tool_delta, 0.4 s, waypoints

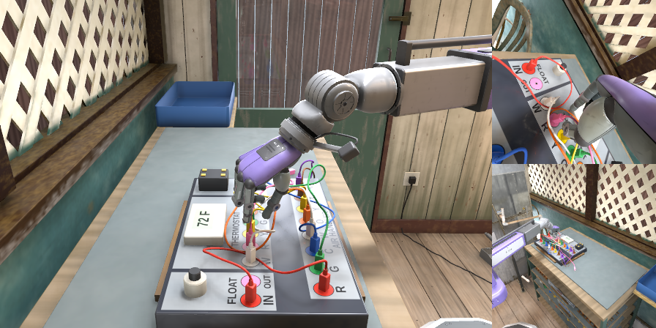R 19 348 585, -11 99 13, -90 -4 -43, 8, tips 15 29 122, 15 66 123, 6 39 93, -9 31 78, -18 32 70. Base. Camera 467, 0 40 92, 100 0 0

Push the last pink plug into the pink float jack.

R456469458506494510500t500499500i499500500m501498494r500500499l501500500 B500500500
